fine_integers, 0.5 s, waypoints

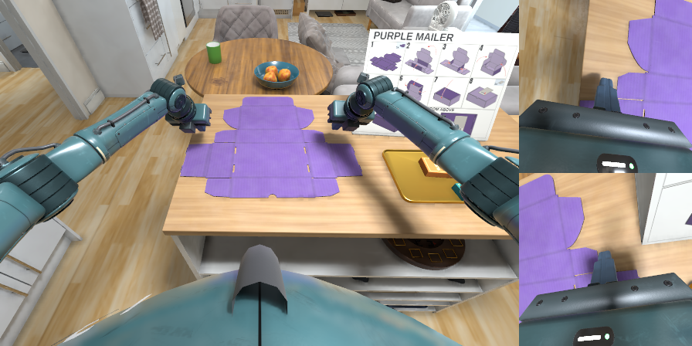R 704 -236 910, 53 9 -84, 2 -100 -9, 0. L 703 180 905, 54 -12 -84, -11 -99 7, 0. Base. Head 0 49. Camera 107 0 1366, 66 0 -75, 0 -100 0
70411,-23576,91044,-29264,123,-8497,0,70269,18021,90477,29139,-1235,8575,0,0,0,0,9,8490

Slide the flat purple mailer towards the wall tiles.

70508,-23953,87160,-29285,251,-8510,98,69718,17492,87383,29173,-1339,8308,0,4,9,1,31,8487
